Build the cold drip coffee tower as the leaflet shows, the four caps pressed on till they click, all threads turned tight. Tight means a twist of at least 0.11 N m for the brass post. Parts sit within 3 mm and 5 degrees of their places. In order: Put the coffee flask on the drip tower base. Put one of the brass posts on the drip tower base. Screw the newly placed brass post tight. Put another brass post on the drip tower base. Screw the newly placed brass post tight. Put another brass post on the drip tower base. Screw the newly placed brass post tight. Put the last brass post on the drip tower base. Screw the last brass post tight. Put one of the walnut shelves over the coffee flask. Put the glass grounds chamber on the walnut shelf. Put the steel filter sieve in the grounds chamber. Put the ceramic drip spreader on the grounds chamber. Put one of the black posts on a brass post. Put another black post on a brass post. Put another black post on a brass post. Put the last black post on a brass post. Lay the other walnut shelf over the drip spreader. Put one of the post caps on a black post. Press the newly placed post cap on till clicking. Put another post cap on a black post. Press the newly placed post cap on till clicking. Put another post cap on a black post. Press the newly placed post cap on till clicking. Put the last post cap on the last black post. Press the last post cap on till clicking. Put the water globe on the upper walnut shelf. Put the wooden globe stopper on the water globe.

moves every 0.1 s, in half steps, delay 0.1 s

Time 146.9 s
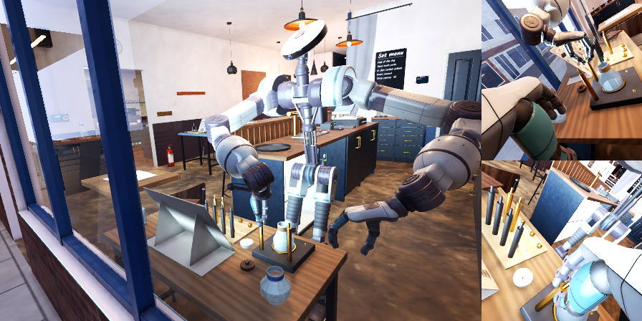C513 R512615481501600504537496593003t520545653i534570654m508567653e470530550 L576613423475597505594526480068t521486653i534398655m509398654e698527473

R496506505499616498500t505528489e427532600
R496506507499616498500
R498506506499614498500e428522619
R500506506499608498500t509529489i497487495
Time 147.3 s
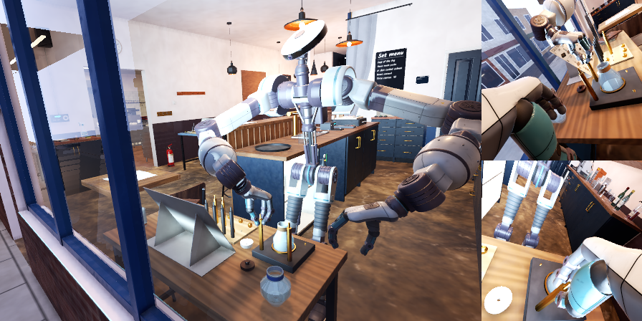C513 R512615482503600502595497532004t517545652i534569654m509569653e456536570 L576613423474597505594526480068t521486653i534398655m509398654e698527473

R501506504497600497500e446504605
R501506502497586497500t514528490i497490496m498485494
R502504501499572498500
R502504501498564499500t520527490i498493497m498483492
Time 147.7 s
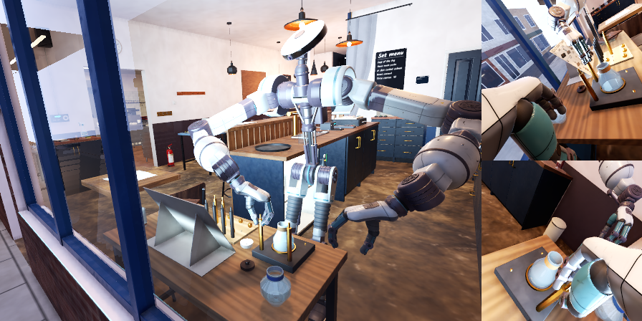C513 R512616483504600499592496461001t510547651i533565653m509572654e444536591 L576612423474597505594526480068t521486653i534398655m509398654e698527473

R504504499498562499500e487508546
R504502499498564499500t524525490m500482491e503552555
R502502499498564499500e522592562
R501502498498564501500t528525491i499498499e531594554
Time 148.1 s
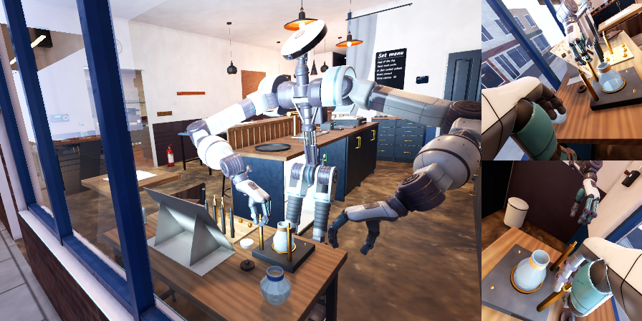C513 R513616483503600497560496420000t506550649i532560651m509572655e444545604 L576613423474597505594526480068t521486653i534398655m509398654e698527473

R501500498498548501500t518522493i499498499m498484493
R499500498498522501500
R499500496
hold
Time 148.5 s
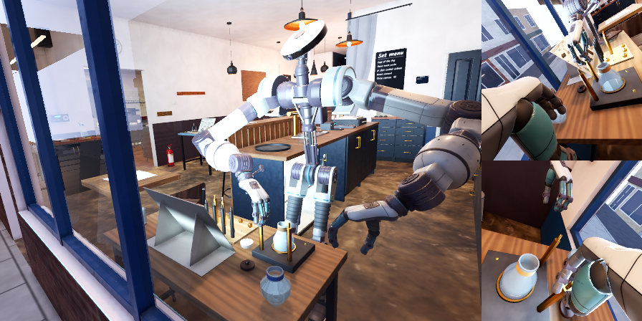C513 R513616483502600496537495407000t505552648i532558650m509573655e446553609 L576612423474597505594526480068t521486653i534398655m509398654e698527473

Rt515518495m499484493
Rt508508498m500493497
Rt501500500m499500500
Rt501499500i500501500m500501500
Ri500502500
